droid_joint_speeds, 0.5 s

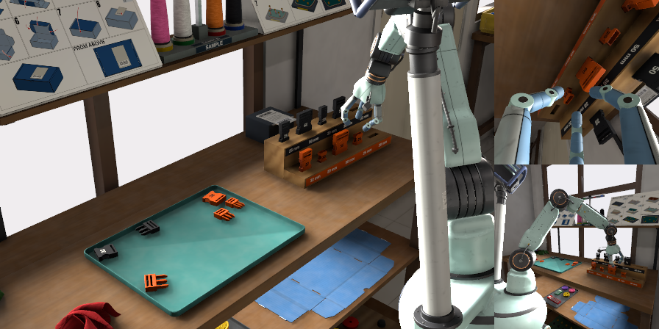R joints 43 19 97 27 42 -58, 436 -341 136, 32 -5 -95, 95 -1 32, 46, tips 0 -31 147, 27 16 147, -27 16 147. Torso joints 162. Base. Camera -492 1137 879, 61 -65 -46, -73 -68 -1

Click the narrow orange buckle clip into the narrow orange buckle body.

[-0.51, -0.35, 0.42, -0.32, -0.21, 0.68, 0.68, 0.000, 0.000, 0.000, 0.000, 0.000, 0.000, 0.000, 0.000, 0.000, 0.000, 0.000, 0.000, 0.000]
